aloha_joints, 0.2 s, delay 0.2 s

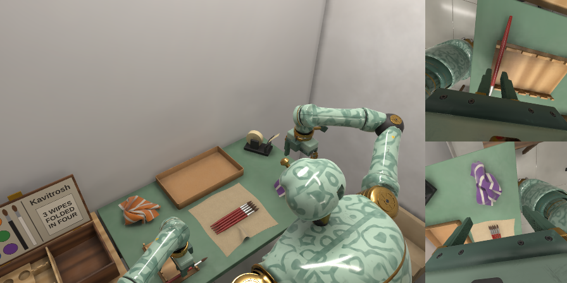R joints 136 62 -101 120 151 -120 9, 439 -277 200, 0 1 -100, -100 0 0, 110. L joints 108 69 -98 132 119 -103 5, 405 280 48, 0 -1 -100, 100 0 0, 21. Torso joints 201. Base. Camera -163 510 1087, 64 -43 -64, -58 -81 -4
[1.880, 1.212, -1.708, 2.312, 2.083, -1.792, 0.087, 0.19, 2.372, 1.081, -1.762, 2.088, 2.644, -2.086, 0.149, 1.00, 0.201, 0.000, 0.000, 0.000]

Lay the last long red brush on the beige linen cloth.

[1.851, 1.209, -1.715, 2.307, 2.042, -1.770, 0.080, 0.19, 2.373, 1.081, -1.763, 2.088, 2.644, -2.086, 0.149, 1.00, 0.201, 0.000, 0.000, 0.000]
